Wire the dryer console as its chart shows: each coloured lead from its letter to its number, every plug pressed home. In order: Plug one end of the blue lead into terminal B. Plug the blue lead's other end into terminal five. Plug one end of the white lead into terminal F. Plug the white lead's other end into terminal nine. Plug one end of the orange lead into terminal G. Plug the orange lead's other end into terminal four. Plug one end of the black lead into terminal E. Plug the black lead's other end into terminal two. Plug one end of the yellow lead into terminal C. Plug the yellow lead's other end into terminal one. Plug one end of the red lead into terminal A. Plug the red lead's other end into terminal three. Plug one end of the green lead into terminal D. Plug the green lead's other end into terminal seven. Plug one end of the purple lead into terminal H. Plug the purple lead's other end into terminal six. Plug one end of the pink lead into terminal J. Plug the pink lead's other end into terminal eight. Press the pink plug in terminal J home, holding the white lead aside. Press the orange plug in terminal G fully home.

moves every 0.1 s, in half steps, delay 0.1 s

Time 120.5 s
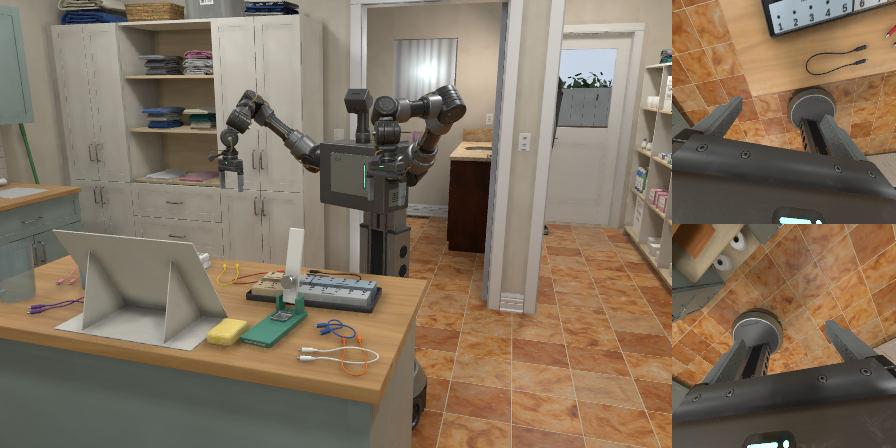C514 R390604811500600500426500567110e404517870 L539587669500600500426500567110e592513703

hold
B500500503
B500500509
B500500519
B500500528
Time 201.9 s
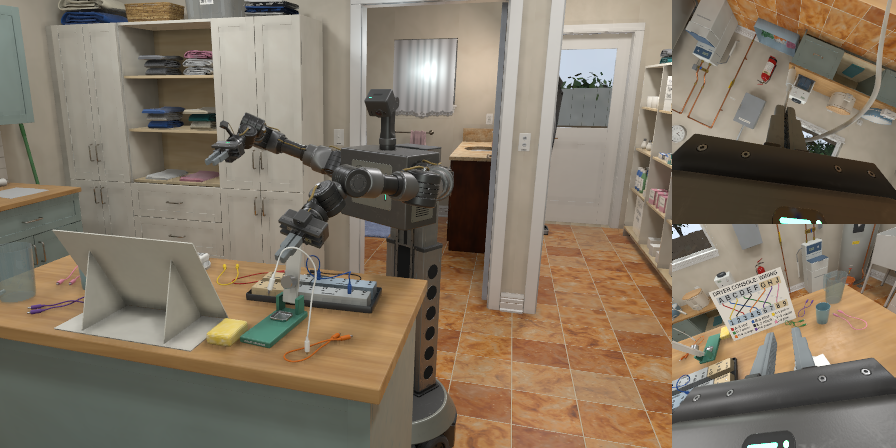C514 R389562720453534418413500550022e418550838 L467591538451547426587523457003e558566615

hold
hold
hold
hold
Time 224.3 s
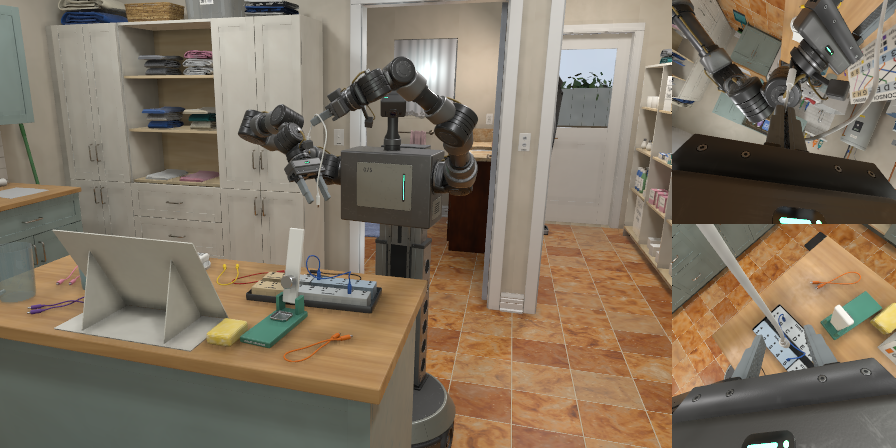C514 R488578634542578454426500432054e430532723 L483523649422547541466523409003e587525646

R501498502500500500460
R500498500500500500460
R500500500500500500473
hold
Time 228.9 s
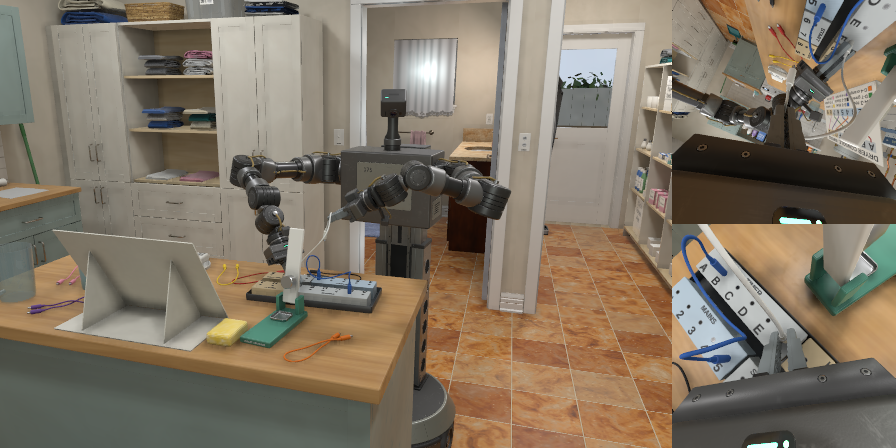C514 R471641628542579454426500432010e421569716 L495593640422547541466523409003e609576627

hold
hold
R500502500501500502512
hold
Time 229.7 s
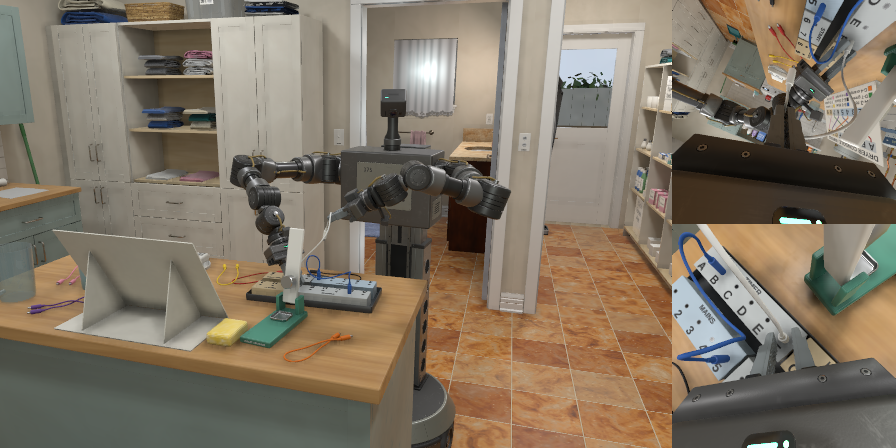C514 R471641628541579455426499432022e421569716 L495593640422547541466523409003e609576627

R499486503
R495472504
R492454508e493466514
R489430514e490452522
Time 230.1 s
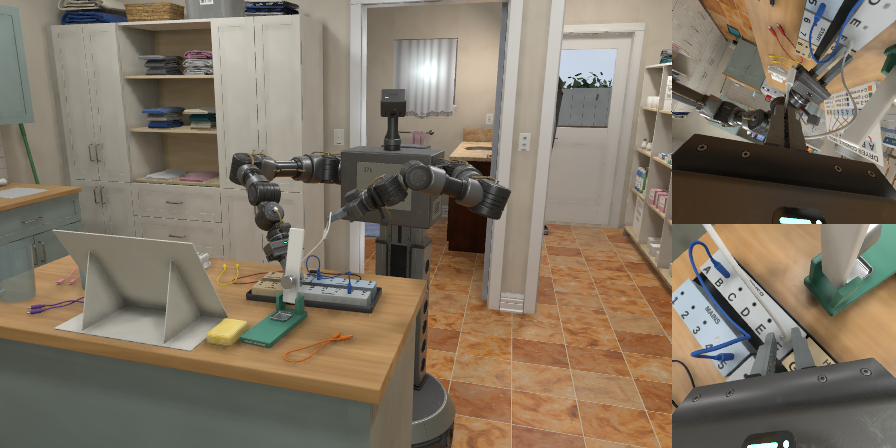C514 R471637628541579455426499433022e421568717 L495593640422547541466523409003e609576627

R485410520e489444529
R482396528e485440539
R488396533499500498500e485444541
R508398538496500495500e483450547
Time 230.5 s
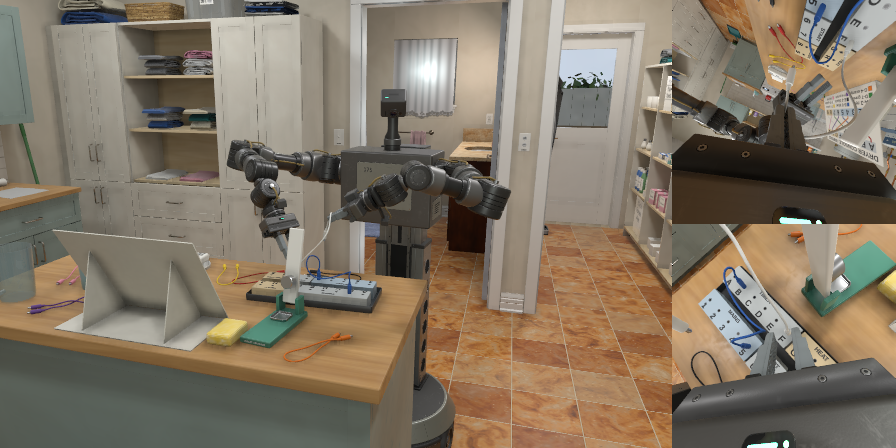C514 R467618633541579454426499433022e418557723 L495593640422547541466523409003e609576627

R529406546492500492500e480460550
R552414554489500490500e479472551
R562424556488498488500e481482546
R562436552488498488500e486488537
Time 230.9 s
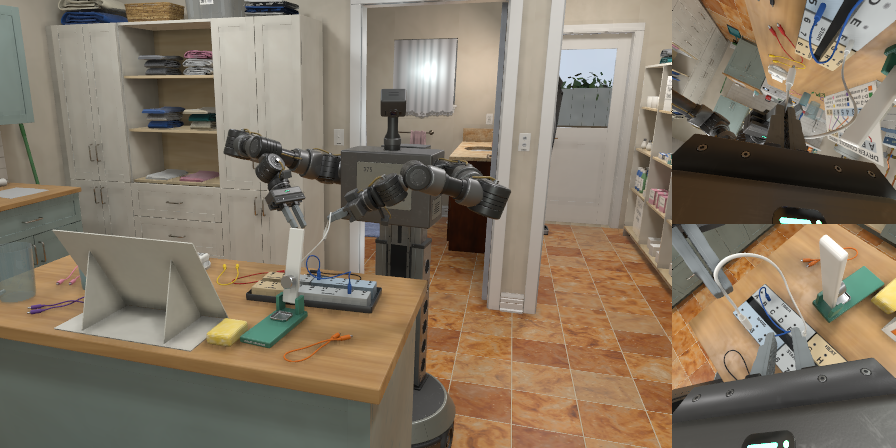C514 R474599643545573449426499433022e414548733 L495593640422547541466523409003e609576627

R549450537492498491500
R529472522495500493500
R516486511
hold
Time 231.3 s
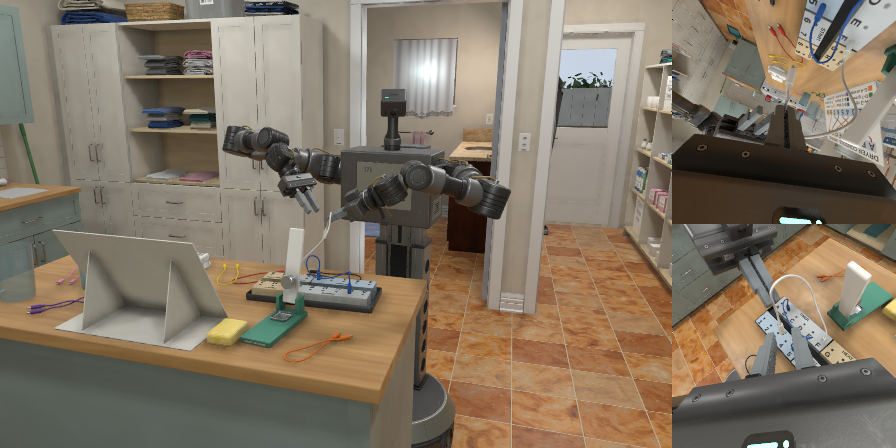C514 R483590650549568445426500433022e412546739 L495593640422547541466523409003e609576627

hold
R500500500
hold
R500502500502500499514
R502506499505500502500
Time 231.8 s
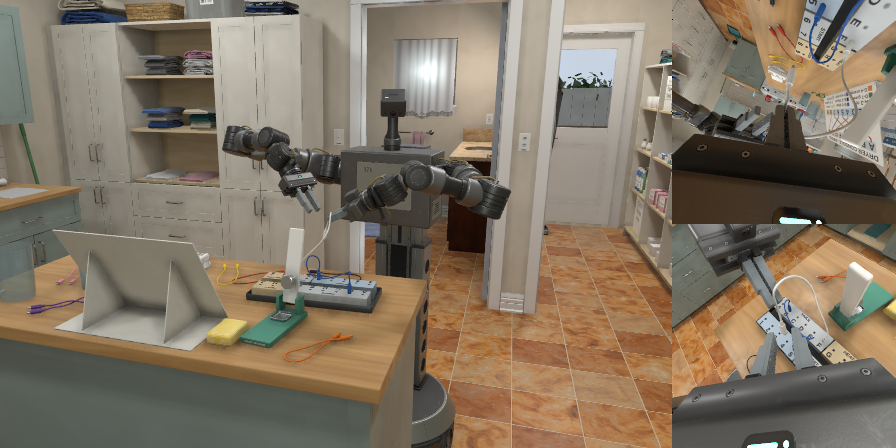C514 R483590650550567445426500433022e412546739 L495593640422547541466523409003e609576627

R505516498512498508500
R509528496522498515500
R512538493528498520500
R514544492533498525500
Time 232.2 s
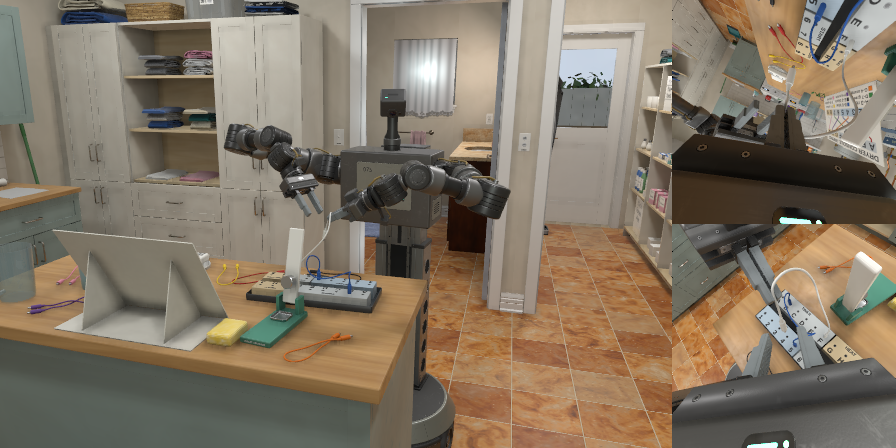C514 R484593650546574452427502432036e415543734 L495593640422547541466523409003e609576627

R516546491534498527500
R517542488528500525500
R520536485520500520500
R523530479511500510500e552490455
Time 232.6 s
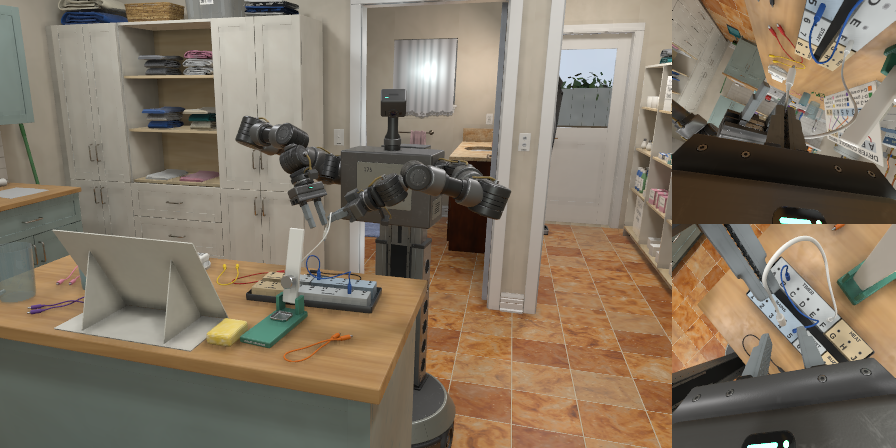C514 R487602648532590471427504432036e430536720 L495593640422547541466523409003e609576627

R525522478e538498466
R519512483e522504480
R509506492
hold
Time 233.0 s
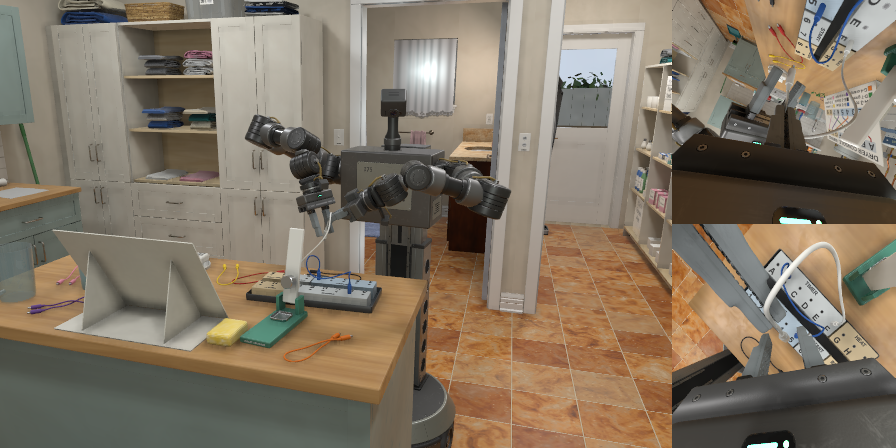C514 R492607644528593476427504432036e438536713 L495593640422547541466523409003e609576627

hold
hold
hold
R500500500501500502464
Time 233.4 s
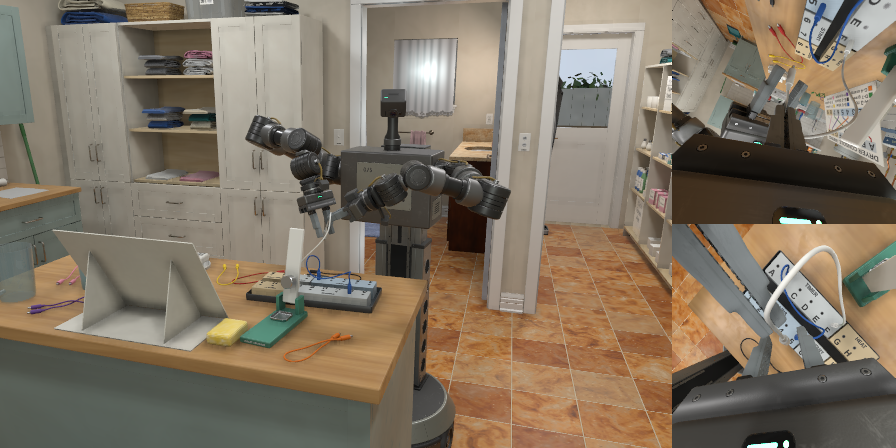C514 R492607643528593476427504432036e438536712 L495593640422547541466523409003e609576627

hold
R500500500500500500500
hold
R501500502
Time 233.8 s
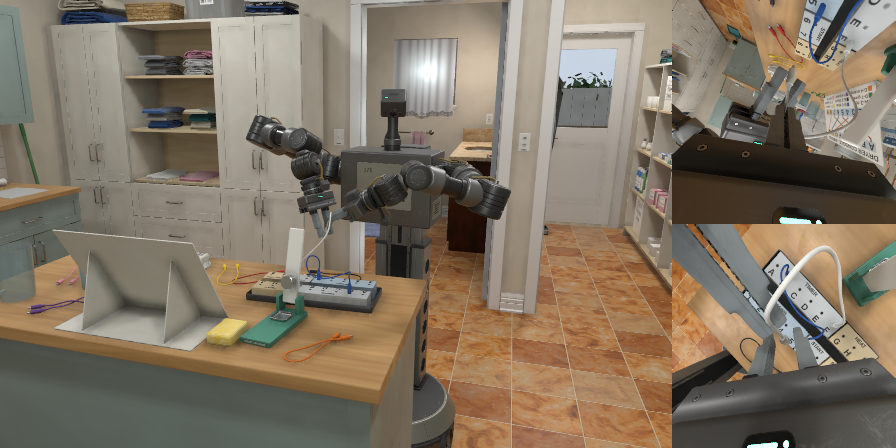C514 R492607643527593476427504432019e439536712 L495593640422547541466523409003e609576627

hold
hold
hold
L500500500500500500540
L500500500500500500540
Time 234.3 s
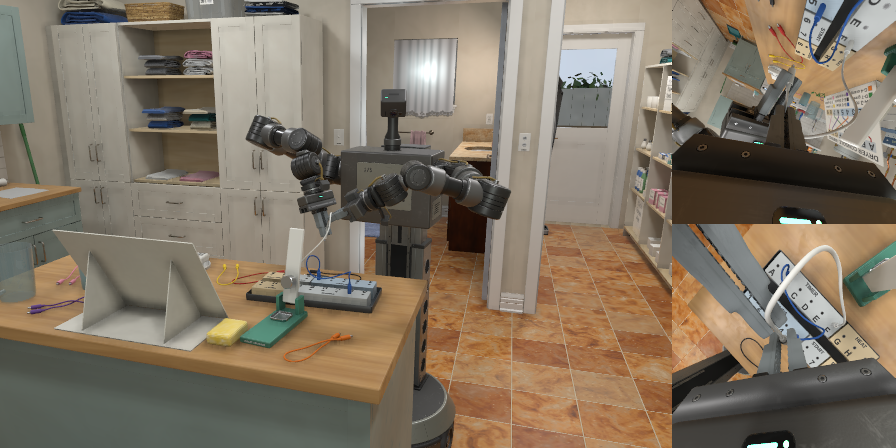C514 R492607643527593476427504432010e439536712 L495593640422547541466523409003e609576627

L500500500500500500540
L501500502500500500540
L501500502500500500531
hold
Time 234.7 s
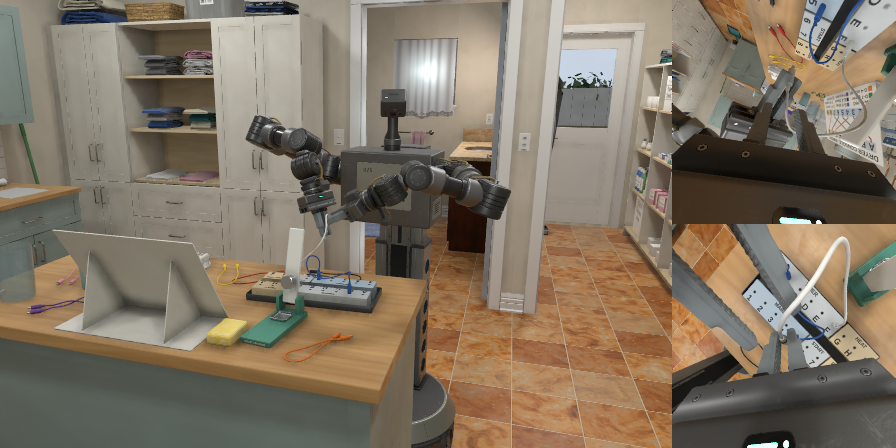C514 R492607643527593476427504432010e439536712 L495593640422547541466523409040e609576627

hold
hold
L500498500
L504496498
R498500501 L512490493
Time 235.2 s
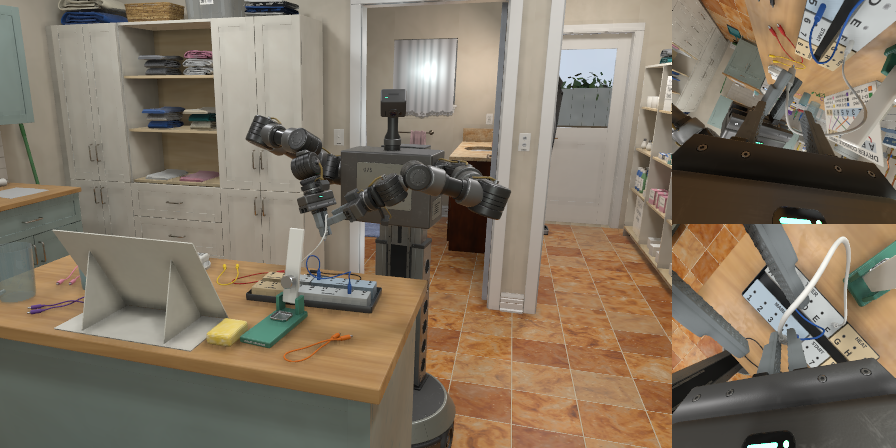C514 R492607643527593476427504432010e439536712 L495593640422547541466523409050e609576627

R493502503 L527480486
R480504509497500497500 L541472478500498500500
R455510517493500494500 L551464467500496500500
R429516527491500493500 L553462451499488503500
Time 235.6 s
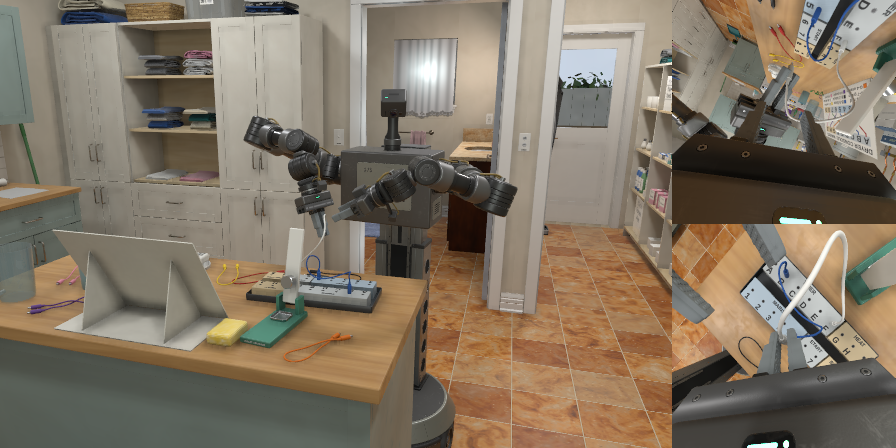C514 R490608644529592474427504432010e437537713 L502589636421547540467523408050e614574627

R406522534487500490500 L546466430497472503500
R393524540486502489500e408540590 L540474411495458504500
R388526542486502489500 L533478392493444505500
R393524540484500489500 L529482382492436506500
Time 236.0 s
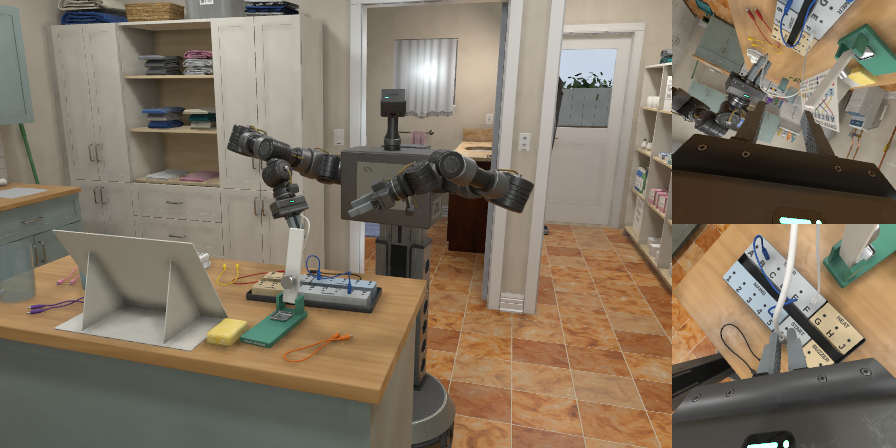C514 R469613651535587466426503432010e419544728 L511582620413546520488520403050e625572629

R397528538485500491500 L532484373490432507500
R411534532486502493500 L534484374489432505500
R436548517489502494500 L535482371488430503500
R466560502492500497500e484538522 L538482372487428501500
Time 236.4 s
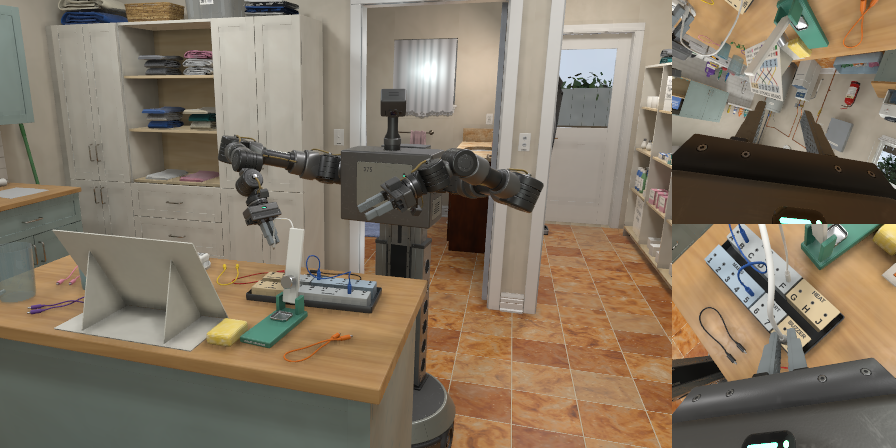C514 R449619659540581457426500433010e405555747 L518578594413542474535514407050e633572630

R494566487497500497500 L541484373487430501500
R509564481 L543486374487430499500
R511554486 L544484376488430497500
R507536495 L539484389489434494500
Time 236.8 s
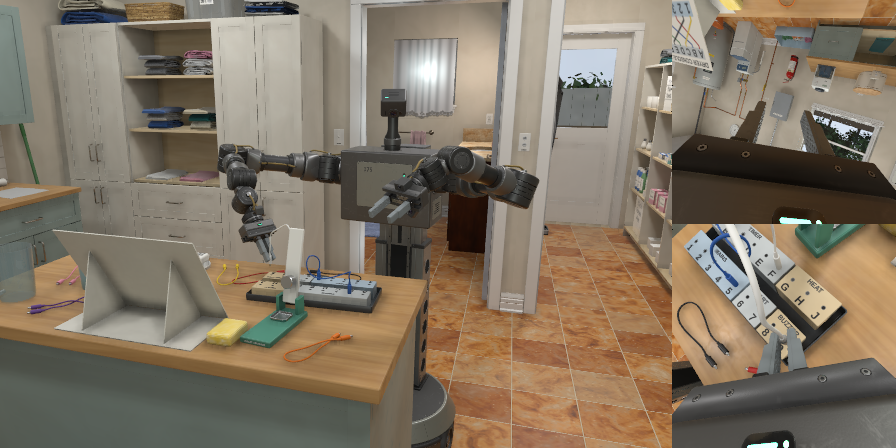C514 R448633656541579455426500432010e404563747 L527575567437538432575506434050e629569630

R502520499 L534484409489442496500
R500508500 L528488433491456495500
R500502500 L519494459496472495500
L510498478497486499500
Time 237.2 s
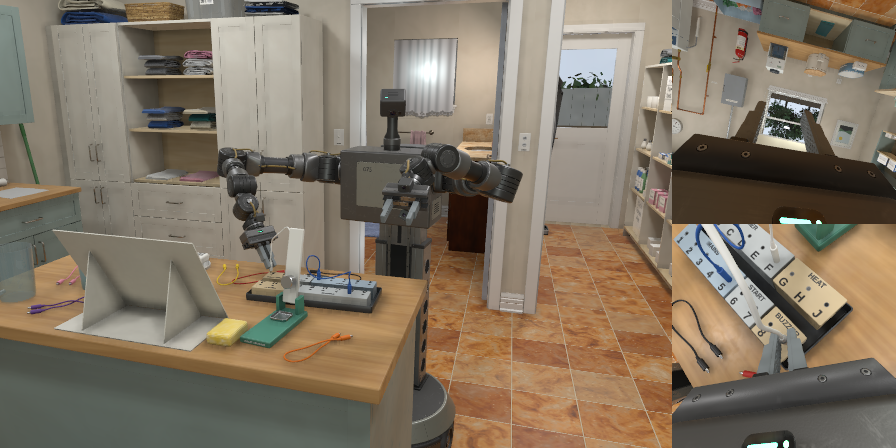C514 R448637656541579455426500433010e404566746 L534572550467535412594501466050e617565628

L503500492
L500500500500498500500
hold
hold
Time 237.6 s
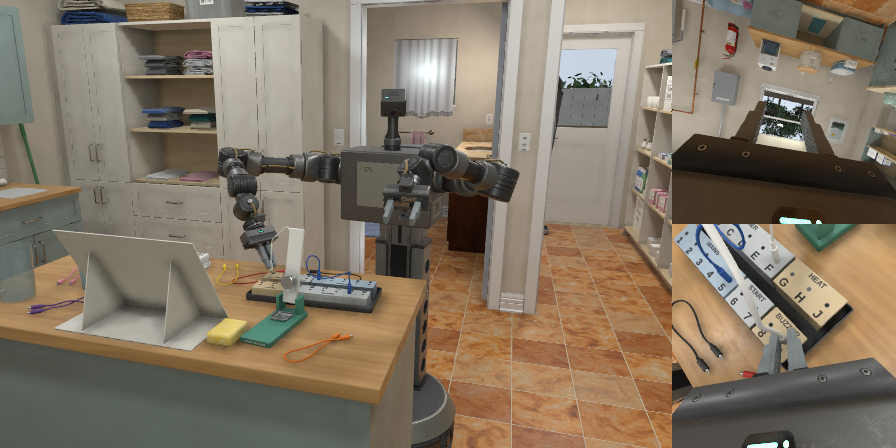C514 R449637656541579455426500432010e404566746 L535572548471534411595500469050e615564628

R501502502
R501506502
R501514502
R498520501 L500500500
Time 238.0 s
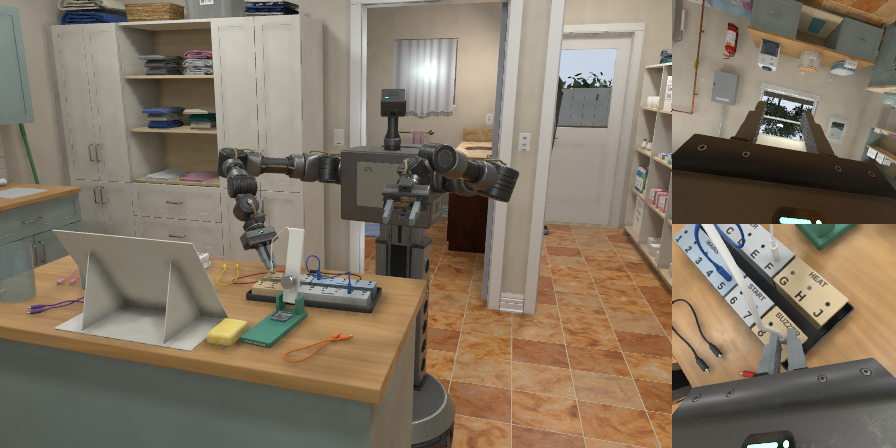C514 R449638656541579455426500432010e404566746 L535572548471534411595500469050e615564628

R500526500
R501530502
R501528502
R501522502
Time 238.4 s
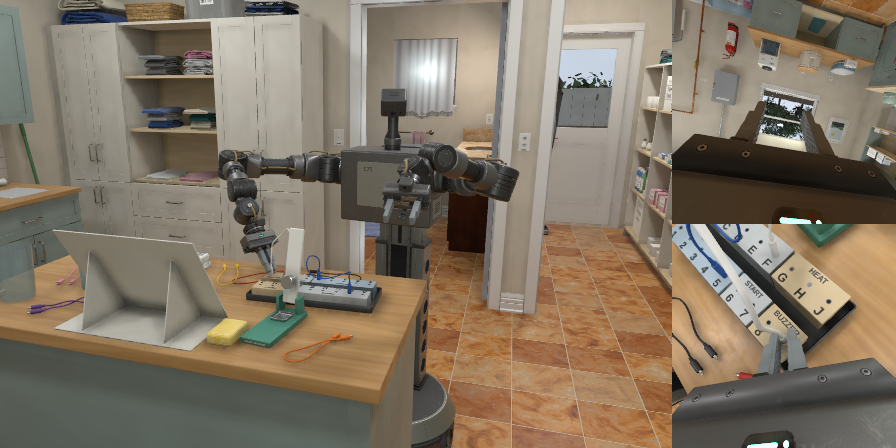C514 R449641656541578454426499433010e403569746 L535572549471534411595501469050e614564628

R501508502
R501502502
R501500502
hold
